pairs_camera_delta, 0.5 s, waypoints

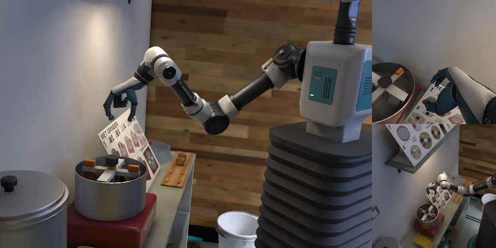R -215 -23 1338, -9 99 12, -99 -9 5, 46, tips 15 16 124, 24 77 125, 6 77 125, -10 40 66, -21 39 60. Base. Camera 692, 8 -96 -27

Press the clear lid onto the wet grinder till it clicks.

position x=+1 y=+0 z=-1 rotation rx=+0.2 ry=-0.2 rz=+0.3 grip=-1 thumb thumb_x=+0 thumb_y=+0 thumb_z=+0 middle middle_x=+0 middle_y=+0 middle_z=+0 ring ring_x=+0 ring_y=+0 ring_z=+0 little little_x=+0 little_y=+0 little_z=-1 | base forward=-6 left=-20 turn_left=-16.6
